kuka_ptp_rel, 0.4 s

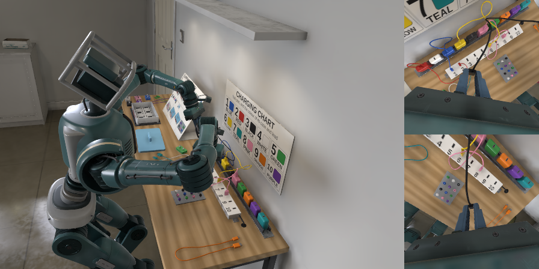R joints 113 42 -101 112 -77 82 17, 427 -139 200, 11 5 -99, 78 -62 5, 11. L joints 112 50 -100 110 -81 67 16, 482 143 221, 30 -29 -91, -70 -71 0, 16. Torso joints 307. Base. Camera 55 -1061 910, 30 82 -49, 95 -31 6

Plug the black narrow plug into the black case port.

R: PTP_REL {A1 -2.95, A2 -0.08, A3 -0.18, A4 -2.94, A5 -2.68, A6 -4.20, A7 -5.30}
R: GRIP(0.0)
L: PTP_REL {A1 -14.00, A2 6.41, A3 -2.08, A4 -1.10, A5 7.66, A6 -17.58, A7 -39.01}
L: GRIP(0.4)
SET_torso({t1 -6.7})
